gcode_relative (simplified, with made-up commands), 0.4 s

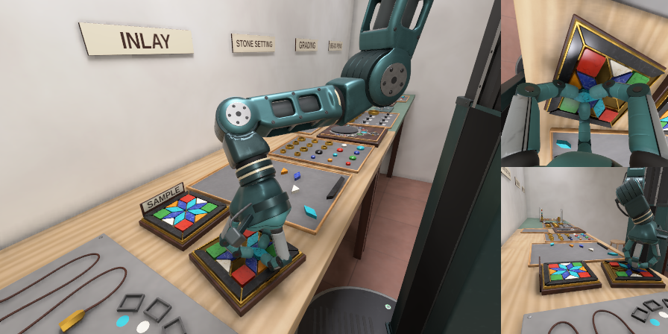R 315 218 26, 7 -2 -100, 78 -62 7, 21, tips 0 -19 136, 15 9 136, -17 10 136. Base. Camera 226 534 352, 27 -87 -41, -96 -27 -5

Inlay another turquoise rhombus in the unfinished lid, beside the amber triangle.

G91 G1 X-1.3 Y0.7 Z-1.2 A0.7 B3.5 C0.0 S5.5
